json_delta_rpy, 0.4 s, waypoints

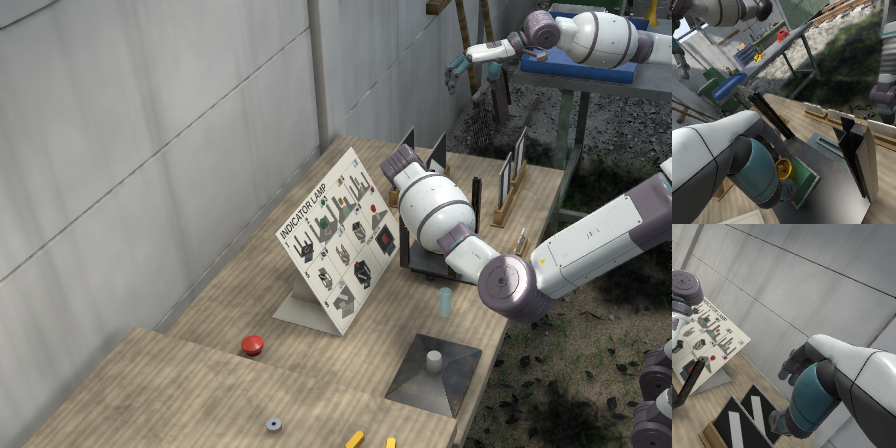R 693 -355 1097, 38 18 -90, 82 38 43, 53, tips 22 22 153, 33 94 155, 9 95 154. L 652 -28 875, 0 -1 -100, 39 92 -1, 26, tips 21 -33 153, 34 -80 154, 9 -78 154. Base. Camera 170 1526 2029, 37 -73 -57, -91 -41 -6

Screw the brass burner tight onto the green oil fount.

{"right": {"position": {"x": 0.0, "y": 0.0, "z": 0.1}, "rotation": {"roll": 0.1, "pitch": 0.0, "yaw": 0.0}, "thumb": {"thumb_x": 0.1, "thumb_y": -0.4, "thumb_z": 0.0}, "index": {"index_x": 0.0, "index_y": 0.2, "index_z": 0.0}, "middle": {"middle_x": 0.0, "middle_y": -0.4, "middle_z": 0.1}}, "left": {"position": {"x": -1.1, "y": 0.8, "z": -1.0}, "rotation": {"roll": 0.2, "pitch": 0.2, "yaw": -52.1}, "grip": 0.09, "thumb": {"thumb_x": 0.5, "thumb_y": -10.2, "thumb_z": -2.1}, "index": {"index_x": -1.1, "index_y": 5.6, "index_z": -1.2}, "middle": {"middle_x": -0.3, "middle_y": 5.7, "middle_z": -2.3}}, "base": {"forward": 0.0, "left": 0.1, "turn_left": 0.0}}
